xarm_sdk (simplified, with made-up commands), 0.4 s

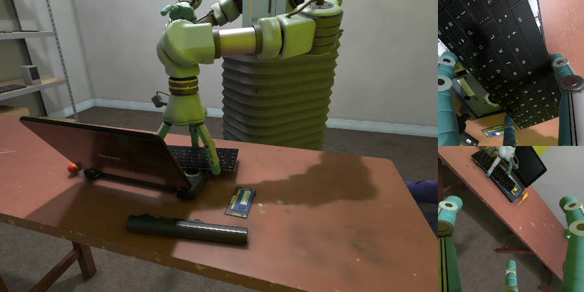R 435 -6 272, 50 68 -54, 86 -48 19, 142, tips 0 -82 147, 71 41 147, -71 41 147. L 568 387 31, 0 -1 -100, -60 -80 1, 142, tips 0 69 152, 72 -45 146, -71 -46 146. Camera 754 897 309, -42 -80 -42, -89 47 -1
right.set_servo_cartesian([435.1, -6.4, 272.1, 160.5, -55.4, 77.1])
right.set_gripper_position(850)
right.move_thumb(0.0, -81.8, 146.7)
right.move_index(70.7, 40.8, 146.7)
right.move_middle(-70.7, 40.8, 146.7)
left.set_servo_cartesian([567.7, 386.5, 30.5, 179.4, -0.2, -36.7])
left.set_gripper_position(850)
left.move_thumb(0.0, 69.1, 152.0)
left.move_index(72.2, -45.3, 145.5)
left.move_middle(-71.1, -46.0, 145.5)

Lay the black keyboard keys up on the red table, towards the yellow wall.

right.set_servo_cartesian([434.8, -6.5, 272.3, 160.3, -55.4, 77.2])
left.set_servo_cartesian([561.5, 390.8, 60.5, 179.5, 0.2, -36.7])
left.set_gripper_position(769)
left.move_thumb(0.0, 56.2, 154.3)
left.move_index(69.8, -39.5, 147.0)
left.move_middle(-71.1, -41.1, 146.5)
